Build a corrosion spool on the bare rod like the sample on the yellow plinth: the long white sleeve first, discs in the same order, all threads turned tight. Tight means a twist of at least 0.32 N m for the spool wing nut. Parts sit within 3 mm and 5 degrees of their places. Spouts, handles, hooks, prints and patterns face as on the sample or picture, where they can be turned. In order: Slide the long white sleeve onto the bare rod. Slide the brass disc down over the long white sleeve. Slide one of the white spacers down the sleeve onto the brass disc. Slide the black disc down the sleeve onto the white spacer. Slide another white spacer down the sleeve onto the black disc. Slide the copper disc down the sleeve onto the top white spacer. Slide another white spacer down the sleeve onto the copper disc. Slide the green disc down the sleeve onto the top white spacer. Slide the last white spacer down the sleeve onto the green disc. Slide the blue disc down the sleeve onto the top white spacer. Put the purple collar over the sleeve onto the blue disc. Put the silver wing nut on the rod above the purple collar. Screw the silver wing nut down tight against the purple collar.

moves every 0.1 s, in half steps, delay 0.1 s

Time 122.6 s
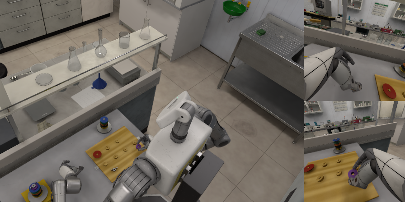C547 R525863479436575486478500597017t515527634i517573635m507547572r489544564e648815474 L430854430525570566593500464044t512491634i516407636m507453581r489457572e456794306

R421462565500506500500e421530549
R420462566500508500500e414528549
R420462566500508500500e409524546
R420464566502508499500e409520544
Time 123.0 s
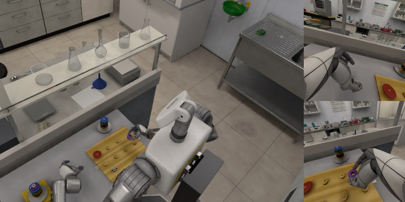C547 R508855493435575488481500598017t515527634i517573635m507547572r489544564e632821485 L430855431525570566593500464044t512491634i516407636m507453581r489457572e456794306

R420464566502508499500e406514543
R418468568500508500500e406508543
R420472568500508500500e408502542
R423478565e413498538
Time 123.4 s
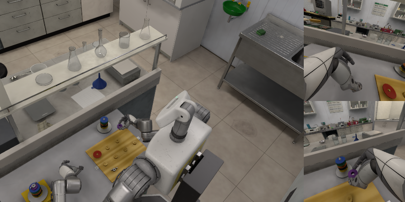C547 R490848507435576491487500599017t515527634i517573635m507547572r489544564e613824494 L430855431525570566593500464044t512491634i516407636m507453581r489457572e456794306

R430486559501504502500e424494533
R447492547501504502500e440494524
R464496532e458494515
R484498515502502499500
